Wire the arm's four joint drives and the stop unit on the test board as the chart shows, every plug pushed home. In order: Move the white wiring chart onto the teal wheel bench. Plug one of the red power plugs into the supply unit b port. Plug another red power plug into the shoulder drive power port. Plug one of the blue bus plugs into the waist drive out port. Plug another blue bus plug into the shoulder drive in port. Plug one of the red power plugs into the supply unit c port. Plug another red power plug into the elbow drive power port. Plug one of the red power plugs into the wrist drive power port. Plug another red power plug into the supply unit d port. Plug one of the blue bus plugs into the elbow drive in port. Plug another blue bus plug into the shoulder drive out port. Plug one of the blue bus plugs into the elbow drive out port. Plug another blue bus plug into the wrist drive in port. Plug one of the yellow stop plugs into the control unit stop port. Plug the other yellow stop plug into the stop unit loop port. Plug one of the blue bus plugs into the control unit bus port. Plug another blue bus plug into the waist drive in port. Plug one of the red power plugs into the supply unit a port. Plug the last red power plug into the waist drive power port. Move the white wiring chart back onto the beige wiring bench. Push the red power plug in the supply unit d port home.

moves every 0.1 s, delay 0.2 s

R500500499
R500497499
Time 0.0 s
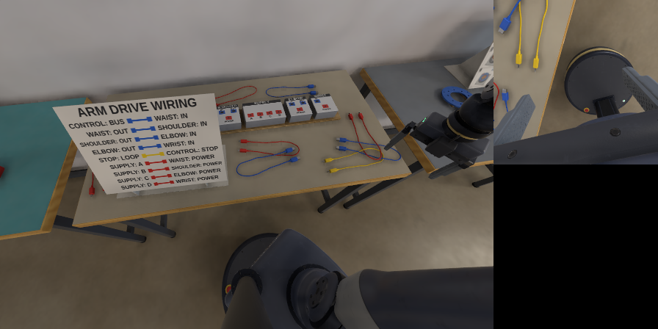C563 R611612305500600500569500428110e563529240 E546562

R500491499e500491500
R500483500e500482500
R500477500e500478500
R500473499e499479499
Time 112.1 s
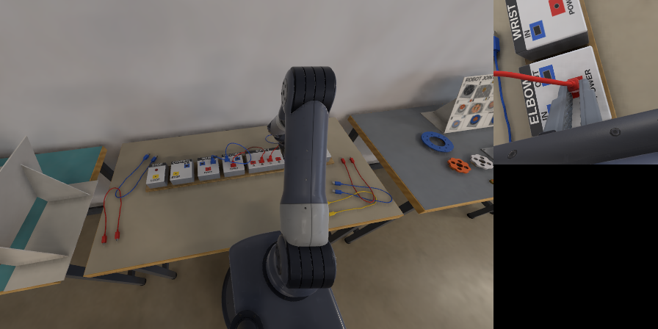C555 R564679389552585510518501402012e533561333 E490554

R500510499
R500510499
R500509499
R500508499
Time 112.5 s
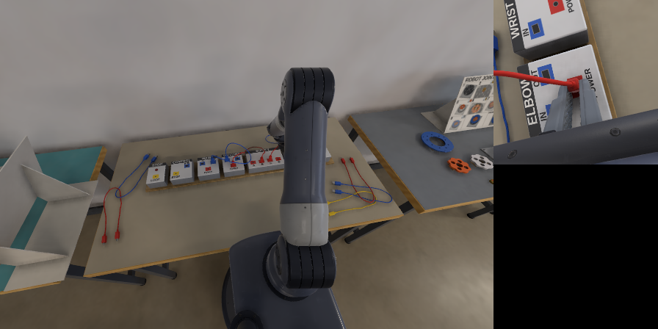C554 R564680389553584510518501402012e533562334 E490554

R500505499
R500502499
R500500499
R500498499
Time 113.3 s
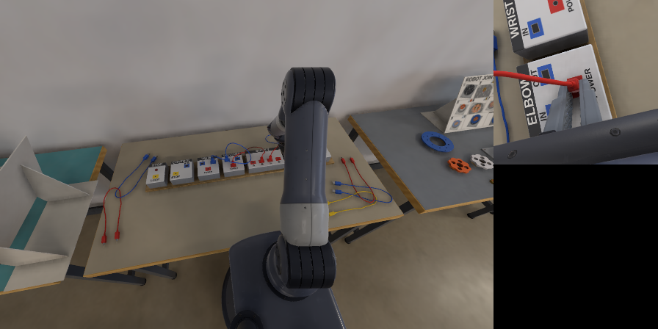C555 R564680388552585510518500402012e533561334 E490554

R500497499500500500511
hold
hold
R498495498
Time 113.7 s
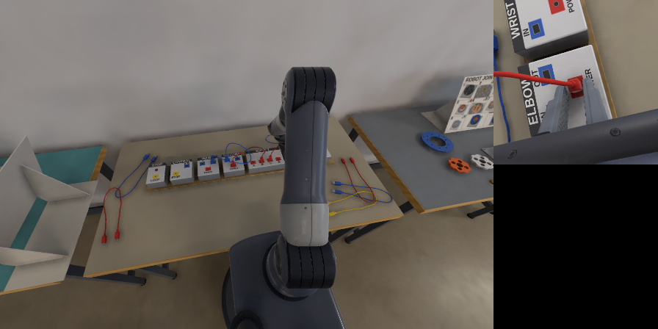C555 R564680389552585510518500402023e534561334 E490554

R494484497
R495473496500502501500
R500466494500504503500
R509470493499507507500
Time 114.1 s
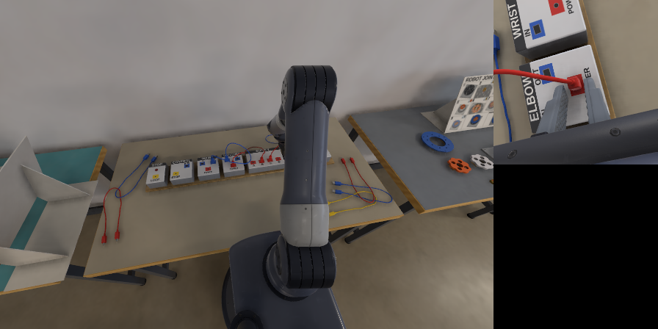C555 R563677388552585510518500402023e533559332 E490554

R518481493499511511500
R524491494499513512500
R524495494499513513500
R524497495500513513500
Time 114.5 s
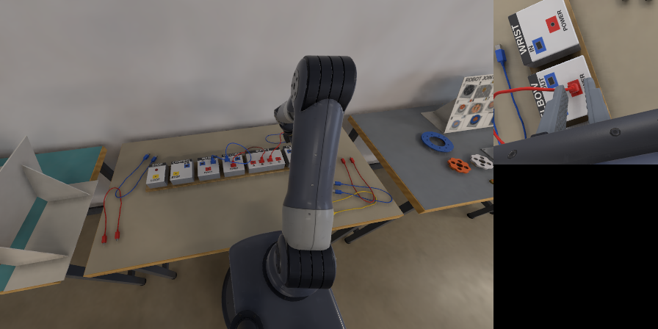C555 R566665386544590504507501400023e537552325 E490554

R525499495501514512500
R525500494502514512500
R525499495503513513500
R525498495503513513500
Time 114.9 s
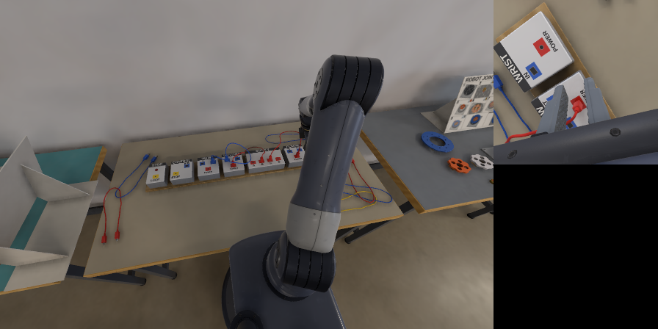C555 R577664384526597497486500401023e547552323 E490554

R525499495503513512500
R525500495504514512500
R525500495505514512500
R525500495506514512500
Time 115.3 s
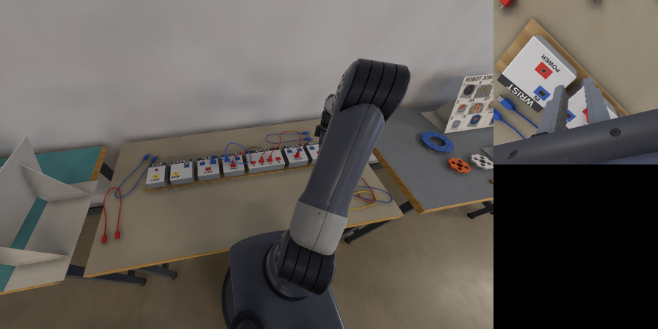C555 R588663382506600498467500406023e558553321 E490554

R524501495507513511500
R524501495507513510500
R524501495507514510500
R525502495508513510500
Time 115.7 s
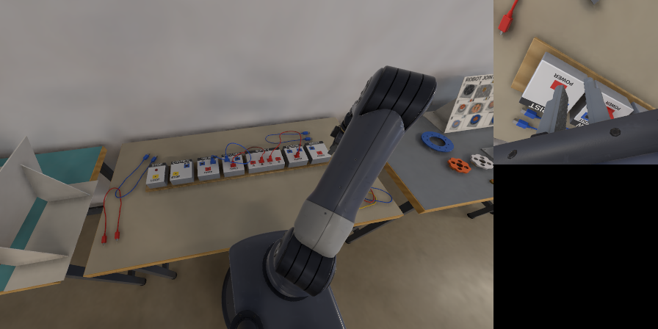C555 R599664380489599507448500415023e568556318 E490554

R525503495509513510500
R524503496509513510500
R524503496509514509500
R524505496510514508500
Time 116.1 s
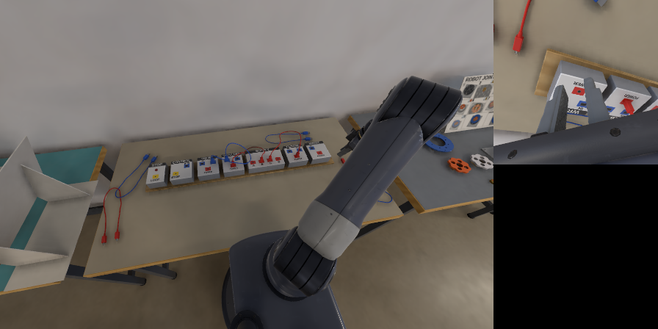C555 R610665378477595522432500427023e578559315 E490554

R524506495511514508500
R524507495511513507500
R523508496511513506500
R522510496511514506500
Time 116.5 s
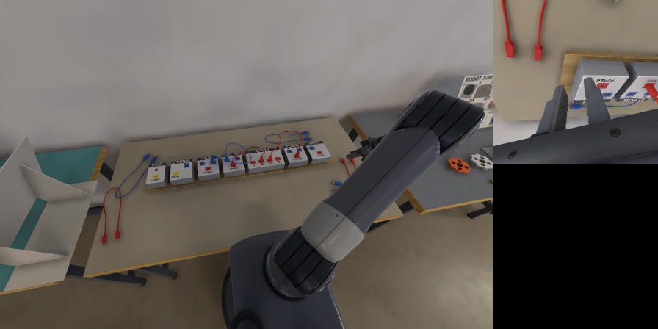C555 R621667376471586542418500443023e587563310 E490554

R521512497511514505500
R521514497512514505500
R520516498513514504500
R517517500513513503500
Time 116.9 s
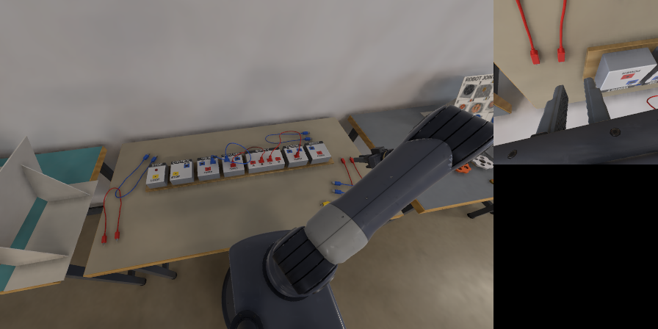C554 R631672375474575561408500461023e596568306 E490554

R515519502513513503500
R513519504511512502500
R508517507508509501500
R504514509506506501500
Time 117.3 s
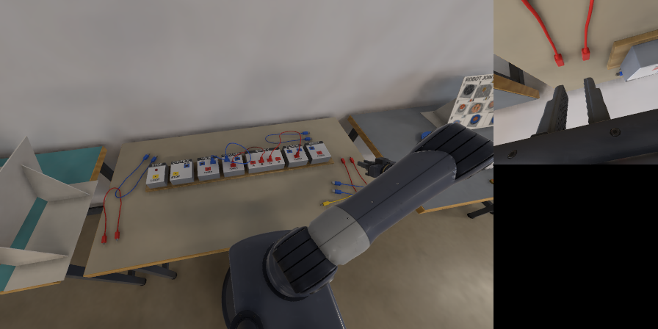C554 R639680375484560578402500480023e603577304 E490554

R501510510
R499506508
hold
hold
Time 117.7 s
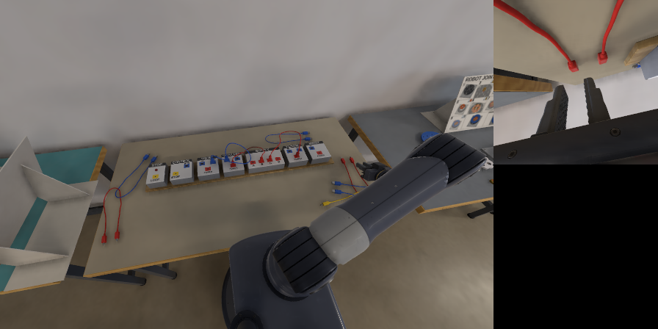C554 R641686378491553584401500490023e606584306 E490554

hold
hold
R500503512500501500505
R499508524
R498512527
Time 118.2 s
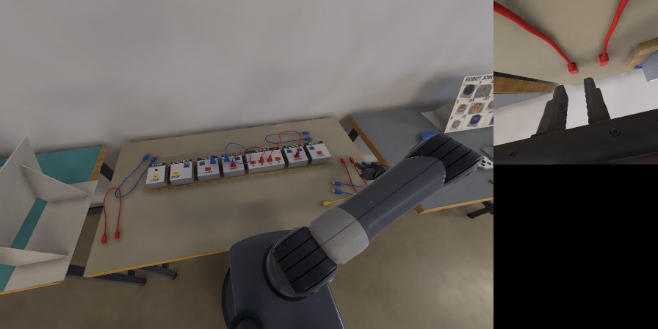C555 R641687379491553584401500489023e606585307 E490554

R498512521
R499511513
R499509508
R499506503
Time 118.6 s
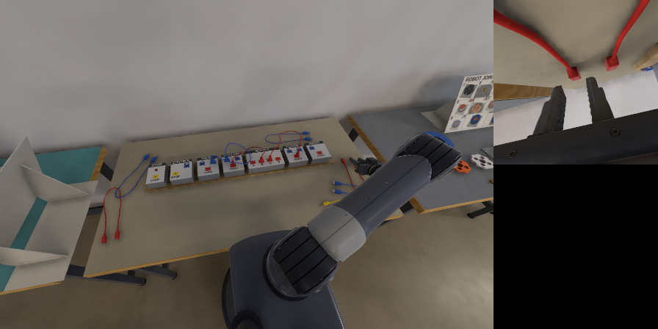C555 R641692389491553584400500490028e605591313 E490554

R499503501
hold
R499500500
hold
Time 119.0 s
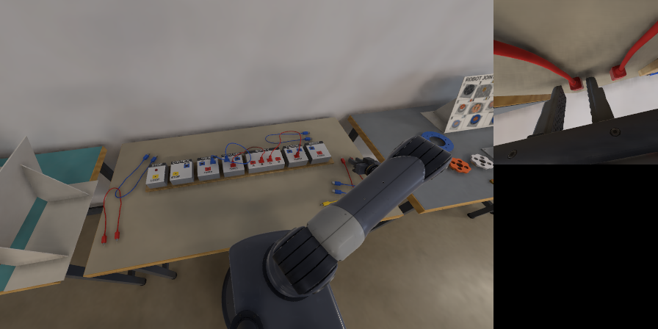C555 R641695392492553584400500490028e605595315 E490554

hold
hold
hold
R499499499
R498499499
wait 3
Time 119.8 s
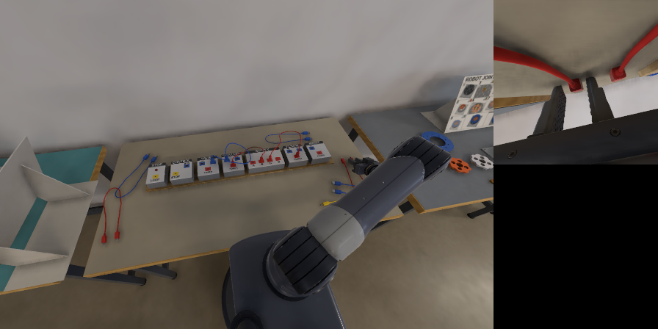C555 R641695392492553584400500490028e605595315 E490554

R500499500500500500472
hold
hold
hold
hold
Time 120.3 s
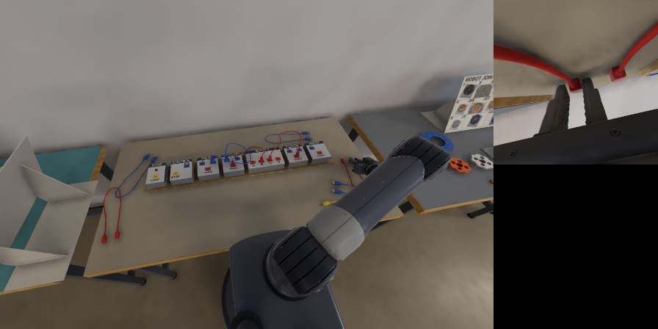C555 R641695392492553584400500490014e605595315 E490554

hold
R499493498499500499500
R498483495499499499500
R498475493498498499500
R498473492496498498500
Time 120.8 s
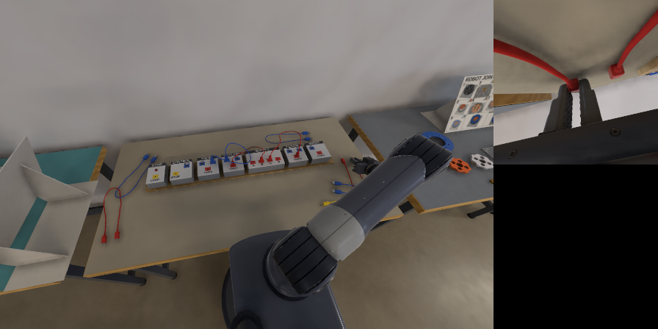C555 R641693391492554584400500490012e605594315 E490554

R498474492496497497500
R498474491496497497500
R498468489496497497500
R497458486495496497500
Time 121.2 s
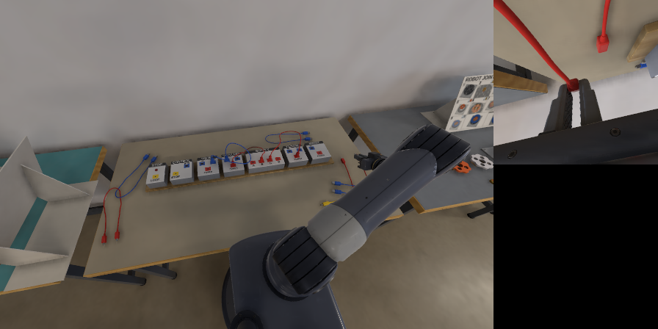C555 R640682388491558581401503487012e602583312 E490554

R497450483494495496500
R497448482493494495500
R496448482493493494500
R495449483493493494500
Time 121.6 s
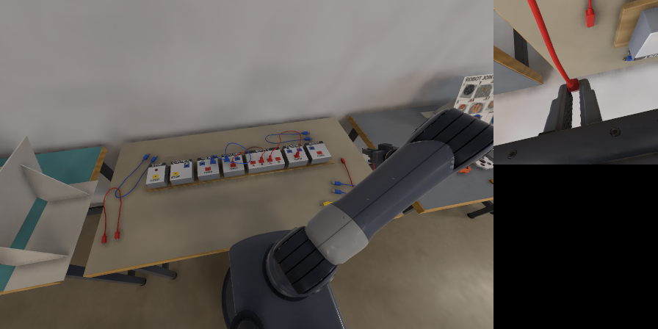C555 R639664382490565575402507480012e596568306 E490554

R495450485493494493500
R494449486493494493500
R493448486493493493500
R493449485494493493500
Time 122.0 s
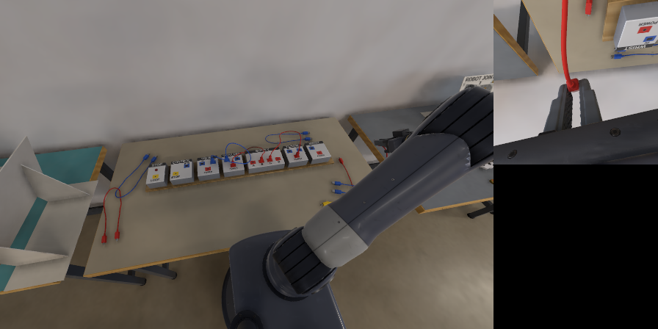C555 R638641375490573567406515470012e585553298 E490554

R493451486494493493500
R493455488495493493500
R493457489495494493500
R493460490496495493500
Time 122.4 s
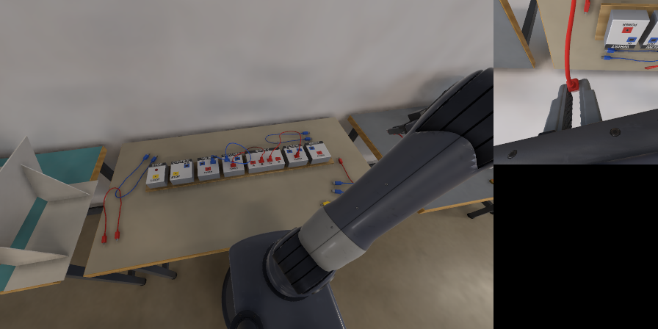C554 R635619369492580559411521459012e574543291 E490554

R493462490496494494500
R494463490496494494500
R494466490497495494500
R494469490498495495500
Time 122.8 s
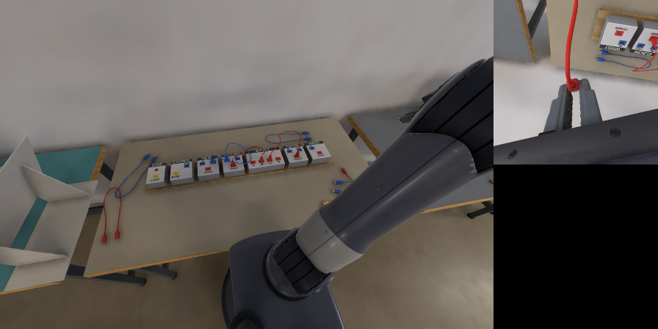C554 R632602364495585553418527450012e566538287 E490554

R495470489498495495500
R497471487498496495500
R497469485498495494500
R496466483498494494500
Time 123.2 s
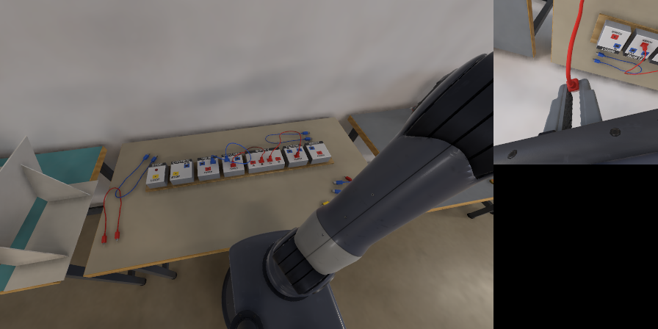C554 R630589359499587550424532443012e561535283 E490554

R497467484498495494500
R498472486498496495500
R498478489498496496500
R498480491499497496500
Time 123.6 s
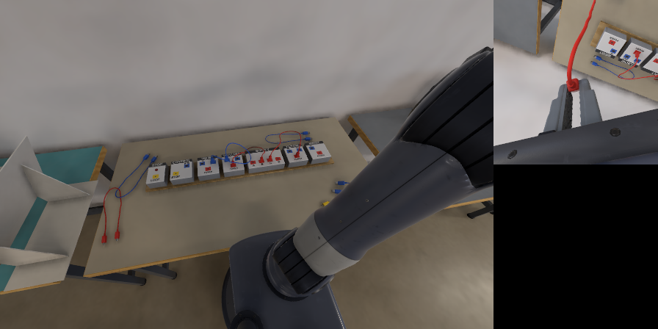C554 R629575353503588548431536437012e557533280 E490554

R497480491499497496500
R497478489499496496500
R498479489499496496500
R499483491499497497500
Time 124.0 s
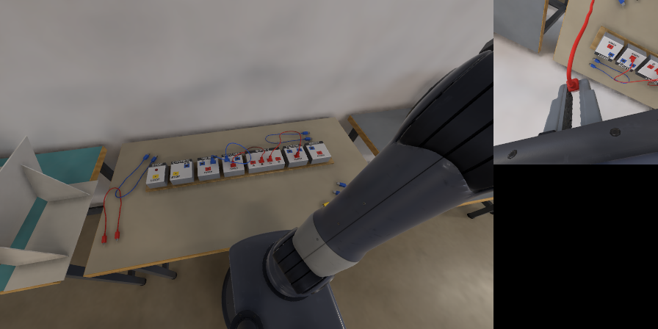C554 R628566348506589546437539433012e555533278 E490554

R499490495499498498500
R499496498
hold
hold
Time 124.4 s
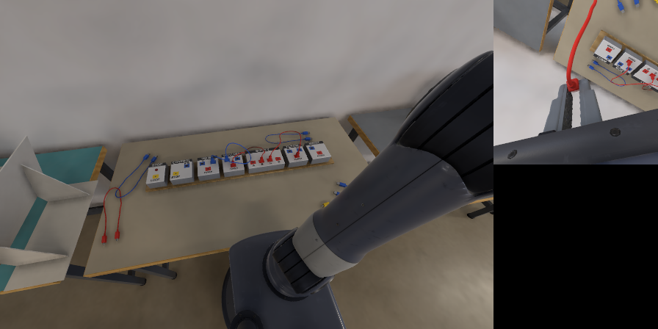C554 R627560345507589545441540430012e554532277 E490554

hold
hold
hold
R500500500
